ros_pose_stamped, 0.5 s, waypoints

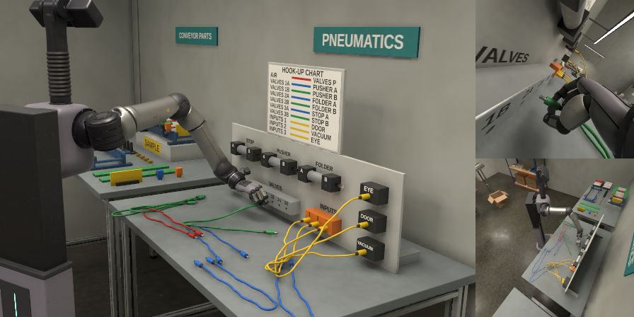R 499 -462 901, 14 -50 -85, -42 -81 41, 2, tips 14 28 90, 16 47 91, 6 38 52, -8 37 46. Base. Camera -1099 -1292 1488, 84 49 -23, 51 -86 1
pose: {position: {x: 0.4986, y: -0.4617, z: 0.9011}, orientation: {x: 0.944, y: -0.192, z: 0.122, w: 0.240}}
gripper: {position: 0.0020}
thumb: {thumb_x: 0.0137, thumb_y: 0.0279, thumb_z: 0.0897}
index: {index_x: 0.0156, index_y: 0.0471, index_z: 0.0914}
middle: {middle_x: 0.0056, middle_y: 0.0379, middle_z: 0.0524}
ring: {ring_x: -0.0084, ring_y: 0.0367, ring_z: 0.0463}
base: {forward: 0.0000, left: 0.0000, turn_left: 0.000}

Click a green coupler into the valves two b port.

pose: {position: {x: 0.4944, y: -0.4600, z: 0.9018}, orientation: {x: 0.943, y: -0.197, z: 0.120, w: 0.240}}
gripper: {position: 0.0000}
thumb: {thumb_x: 0.0167, thumb_y: 0.0389, thumb_z: 0.0847}
index: {index_x: 0.0177, index_y: 0.0361, index_z: 0.0844}
middle: {middle_x: 0.0056, middle_y: 0.0379, middle_z: 0.0514}
ring: {ring_x: -0.0084, ring_y: 0.0367, ring_z: 0.0466}
base: {forward: -0.0001, left: -0.0001, turn_left: 0.000}
